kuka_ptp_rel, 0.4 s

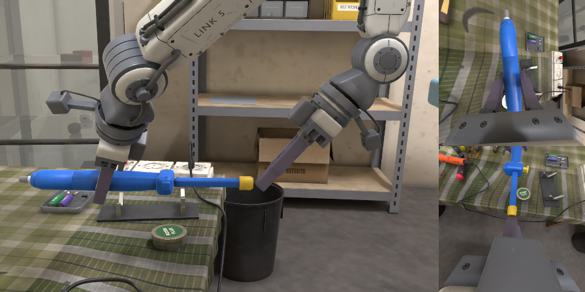R joints -27 38 142 23 -40 1, 671 -52 547, 64 5 -77, 6 -100 -1, 0. L joints -11 67 63 52 31 159, 921 -42 533, 36 -49 -79, 6 -84 54, 31. Torso joints 387. Camera 696 609 780, 6 -96 -26, -100 -7 1

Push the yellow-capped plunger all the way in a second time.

R: PTP_REL {A1 3.38, A2 1.48, A3 -10.18, A4 1.40, A5 8.08, A6 -5.76}
L: PTP_REL {A1 0.02, A2 0.10, A3 -0.14, A4 -0.06, A5 0.04, A6 0.05}
L: GRIP(21.0)
